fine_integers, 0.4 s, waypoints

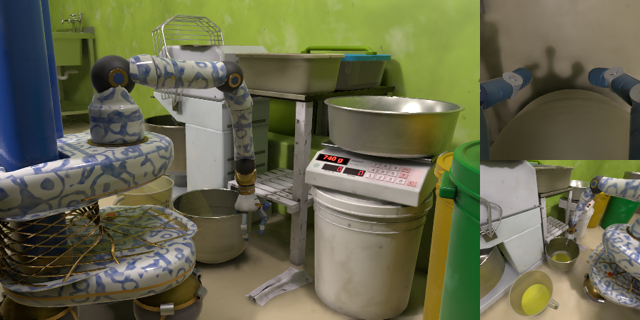R 504 -50 134, 0 -9 -100, -89 45 -5, 64, tips 0 -41 147, 35 21 147, -34 18 146. Camera -414 -1027 769, 64 72 -26, 75 -66 1
50379,-5037,13449,16121,-26405,1264,6406,0,-4091,14684,3541,2079,14677,-3367,1789,14629

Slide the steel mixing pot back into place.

49889,-8548,13449,16073,-26477,1159,4988,0,-4149,14606,3537,2064,14684,-2434,1205,14429
